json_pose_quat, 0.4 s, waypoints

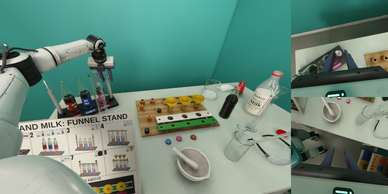R 377 -190 197, 12 17 -98, 81 -59 0, 42. L 559 655 178, 30 29 -91, 68 -73 -1, 40. Base. Head 36 35. Camera 141 52 528, 66 48 -57, 59 -81 0
{"right": {"position": [0.377, -0.190, 0.197], "rotation": [0.047, -0.886, -0.453, -0.091], "gripper": 0.042}, "left": {"position": [0.559, 0.655, 0.178], "rotation": [0.082, -0.909, -0.358, -0.199], "gripper": 0.040}, "base": [0.000, 0.000, 0.000], "head": [0.629, 0.612]}

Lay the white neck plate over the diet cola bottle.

{"left": {"position": [0.531, 0.613, 0.209], "rotation": [0.059, -0.913, -0.377, -0.142], "gripper": 0.058}}
